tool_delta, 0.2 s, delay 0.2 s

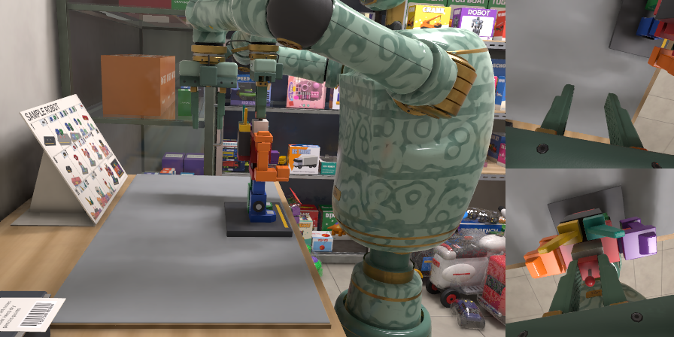R 24 136 1045, 0 100 0, -9 0 100, 21. L -85 144 907, 0 100 0, 100 0 9, 38. Base. Camera 416, 1 25 97, 100 -5 0

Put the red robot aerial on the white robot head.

R501500504500500500480 L500500500 B500500500
